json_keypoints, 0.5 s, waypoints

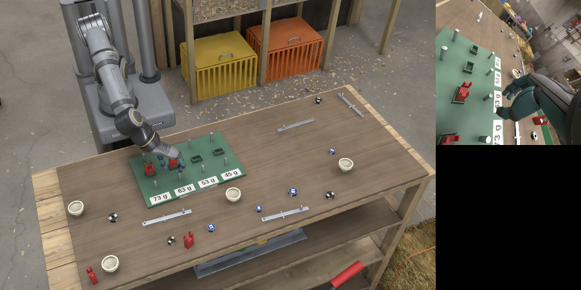R 500 73 104, -1 0 -100, 54 84 -1, 25, tips 13 21 104, 20 58 105, 5 59 105. Base. Camera 1422 -141 1160, -65 26 -72, 38 93 -1
{"arm": {"points": [500.9, 73.2, 224.2, 488.0, 54.1, 104.3, 511.9, 91.7, 104.1], "thumb": [12.7, 21.1, 104.2], "index": [20.0, 57.8, 105.1], "middle": [5.5, 58.7, 104.9]}, "base": [0.0, 0.0, 0.000]}

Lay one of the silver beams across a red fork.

{"arm": {"points": [596.1, 39.9, 200.7, 572.9, 37.0, 80.8, 617.6, 42.3, 80.5], "thumb": [12.7, 20.1, 104.2], "index": [20.0, 57.8, 106.1], "middle": [5.5, 58.7, 105.9]}, "base": [0.1, -0.2, 0.000]}
